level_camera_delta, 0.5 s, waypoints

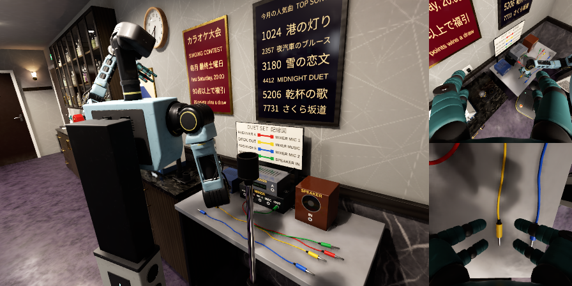R -34 606 994, 0 100 0, -71 0 -70, 38, tips 19 -27 112, 19 27 112, -19 27 112, -19 -27 112. L -358 -46 1263, 75 66 1, 1 0 -100, 112, tips 19 66 131, 19 -66 131, -19 -66 131, -19 66 131. Base. Camera 651, -2 28 96, 100 8 0

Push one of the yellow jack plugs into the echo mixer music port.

R504548500501500500491t500505497i500496498m500496498r500505498 L500500500500500500500 B500500500
